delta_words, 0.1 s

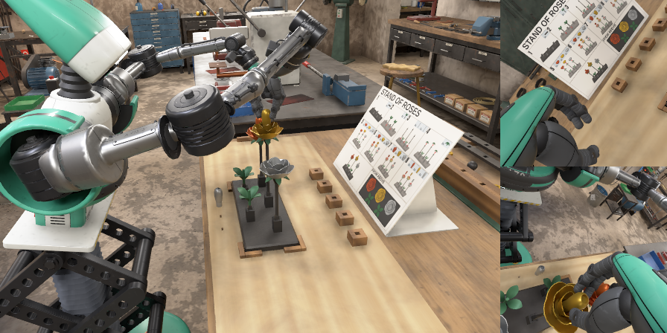R 27 302 913, 1 100 0, -77 1 63, 20, tips 15 29 125, 24 63 126, 6 64 125, -10 40 66, -21 39 59. L 42 383 1228, 0 100 0, -96 0 29, 30, tips 15 -24 124, 23 -69 125, 6 -69 125, -10 -40 66, -21 -39 60. Base. Camera 598, -2 44 90, 100 4 0

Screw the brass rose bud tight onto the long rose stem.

R left 1 cw 5 close 17t501510497i499493498m500495498r500500500l500500499 L right 0 open 1t500500500i500501499m500500500r500500500l500500500 B500500500
